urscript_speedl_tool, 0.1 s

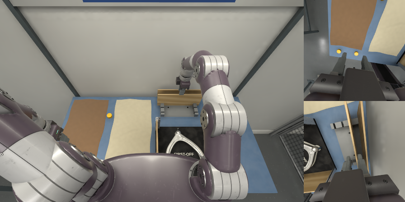R 185 710 552, 0 100 -1, 0 1 100, 22. L -404 619 204, 0 100 0, 100 0 -1, 48. Base. Head 0 56. Camera 886, 0 83 56, 100 0 0

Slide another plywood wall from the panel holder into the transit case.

speedl(in_tool([-0.002, 0.002, 0.035, 0.00, 0.00, 0.00]), a=5) # right
rq_move(195) # right
speedl(in_tool([0.000, 0.000, 0.000, 0.00, 0.00, 0.00]), a=5) # left
rq_move(125) # left
set_base([0.000, 0.000, 0.00])
set_head([0.00, 0.00])
